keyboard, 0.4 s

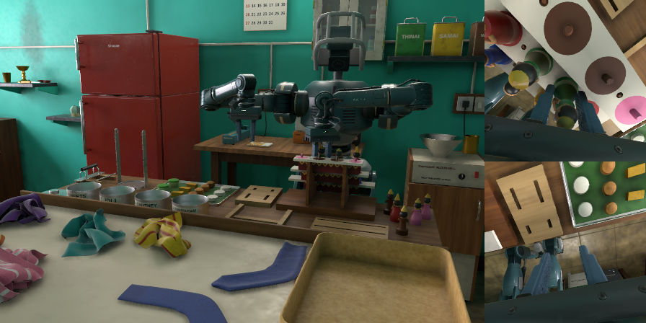R 15 264 1567, 0 100 0, -94 0 35, 42. L 273 315 1392, 0 100 0, -96 0 -26, 33. Base. Camera 475, 0 22 98, 100 -1 0

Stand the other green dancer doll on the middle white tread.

L> f5 z15
